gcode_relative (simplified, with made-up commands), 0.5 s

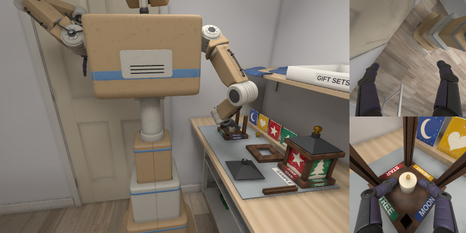R 165 -514 62, 57 -58 -59, -72 -70 0, 47, tips 0 -32 146, 0 31 147. L 274 331 408, -1 0 -100, -72 -70 1, 126, tips 0 75 146, 0 -74 147. Base. Camera -814 -12 543, 93 -12 -36, -13 -99 -1

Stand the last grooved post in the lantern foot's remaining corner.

T1 G91 G1 X-0.1 Y0.3 Z11.0 A0.0 B0.0 C0.0 S44.4
T1 M100 (thumb) 0.0 6.2 -1.0
T1 M100 (index) 0.0 -9.5 -1.0
